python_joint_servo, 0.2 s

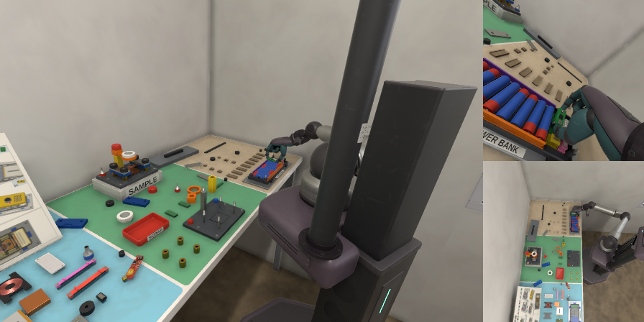R joints 94 95 88 104 -73 41 -30, 519 -192 33, 23 12 -96, 84 48 27, 21, tips 15 22 124, 16 71 125, 7 45 63, -10 42 56, -22 42 51. Torso joints 623. Base. Camera -301 518 487, 77 -50 -41, -52 -85 6
arm.servo_j([1.633, 1.667, 1.540, 1.815, -1.276, 0.715, -0.519])
arm.gripper.move(0.021)
arm.move_thumb(0.015, 0.022, 0.124)
arm.move_index(0.016, 0.071, 0.125)
arm.move_middle(0.007, 0.045, 0.063)
arm.move_ring(-0.010, 0.042, 0.056)
arm.move_little(-0.022, 0.042, 0.051)
torso.move(0.623)
base.move(0.000, 0.000, 0.000)

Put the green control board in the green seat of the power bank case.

arm.servo_j([1.631, 1.665, 1.540, 1.814, -1.276, 0.715, -0.517])
arm.gripper.move(0.006)
arm.move_thumb(0.015, 0.024, 0.124)
arm.move_index(0.016, 0.069, 0.125)
arm.move_ring(-0.010, 0.043, 0.056)
arm.move_little(-0.021, 0.041, 0.051)
